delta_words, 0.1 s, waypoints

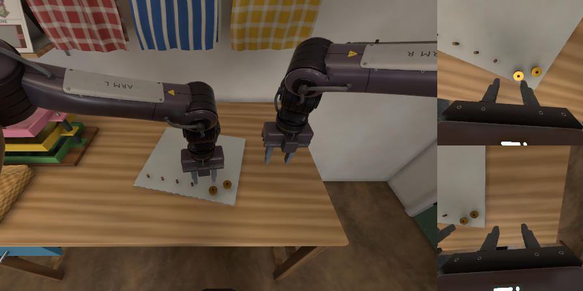R 168 429 345, 0 100 0, 100 0 0, 46. L -44 501 326, 0 100 0, 99 0 13, 44. Base. Head 0 47. Camera 594, 0 73 68, 100 0 0

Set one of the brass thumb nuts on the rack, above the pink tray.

R right 0 tipaway 0 L right 24 down 25 near 2 ccw 2 B500499500 E501502
